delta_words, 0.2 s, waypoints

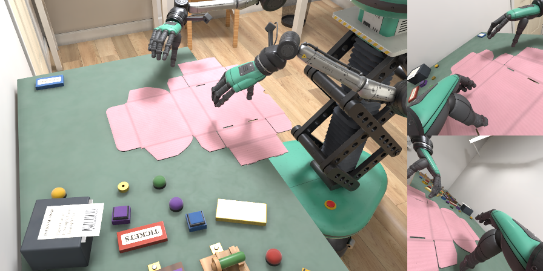R -113 603 1006, -16 75 -65, -18 -66 -73, 96, tips 15 -12 123, 21 106 124, 4 106 125, -13 107 122, -28 104 102. L 85 616 833, -7 98 20, 99 5 11, 78, tips 15 -3 126, 21 -95 126, 4 -97 126, -12 -99 122, -28 -99 105. Base. Camera 1482, 0 68 74, 100 0 0

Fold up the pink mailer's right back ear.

R right 1 tipaway 0t500500500i500500500m500500500r500500500l500500500 L up 1 away 1 tipaway 0 open 10t500508498i500497500m500498499r500500500l500500500 B500500500
